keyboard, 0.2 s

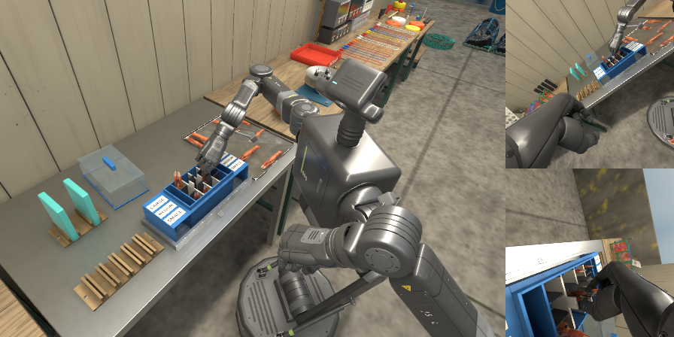R -116 745 780, -46 88 7, -15 0 -99, 5, tips 15 32 124, 16 59 126, 7 44 70, -10 41 62, -21 40 56. L 126 516 294, 0 100 0, 83 0 -56, 9, tips 15 -30 124, 16 -65 126, 6 -43 74, -10 -40 66, -21 -40 59. Base. Camera 1753, 5 68 73, 100 -7 0

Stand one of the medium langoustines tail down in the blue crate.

R> r11 x5 thumb 0 1 -1 index 0 -2 -1 middle 0 0 -2 ring 1 1 -1 little 0 1 -1
